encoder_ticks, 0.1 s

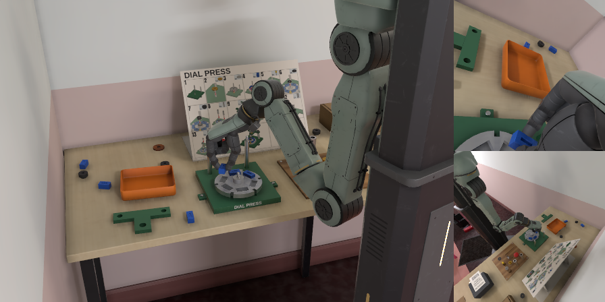R joints -5 -1 135 21 -102 -26, 480 123 866, 0 0 -100, 75 66 0, 3, tips 19 41 148, 21 72 150, 9 53 77, -13 52 67. Torso joints 578. Base. Camera -611 769 1588, 76 -46 -47, -52 -85 -1
1990,2041,3588,2292,891,1752,3,19,41,148,21,72,150,9,53,77,-13,52,67,578,0,0,2048

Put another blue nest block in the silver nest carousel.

1985,2015,3582,2277,936,1759,0,21,54,144,23,59,145,8,53,77,-13,51,67,578,0,0,2048
